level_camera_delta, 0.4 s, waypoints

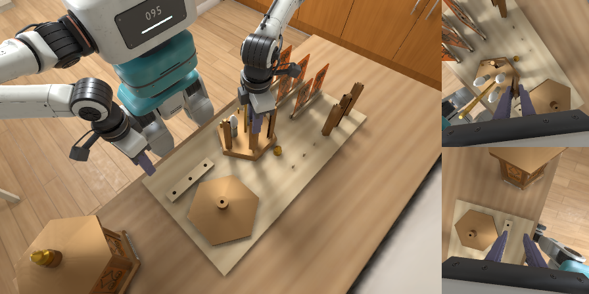R -255 567 296, 0 100 0, -79 0 62, 44. L 51 593 427, 0 100 0, 25 0 -97, 20. Base. Camera 781, -7 85 52, 100 8 0

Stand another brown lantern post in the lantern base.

R500500500500500500500 L500509500500500500490 B500500500
